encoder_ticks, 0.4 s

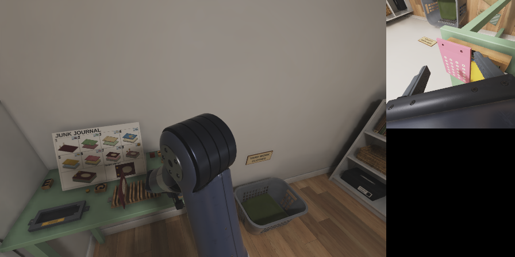R joints -16 27 110 -58 56 46, 447 -50 115, 25 -66 -71, -8 72 -69, 89. Torso joints 498. Base. Camera 23 119 696, 78 -33 -53, -39 -92 0
1865,2357,3302,1387,2682,2571,89,498,0,0,2048

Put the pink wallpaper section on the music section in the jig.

2116,2378,3137,1879,2640,2085,110,498,0,0,2048
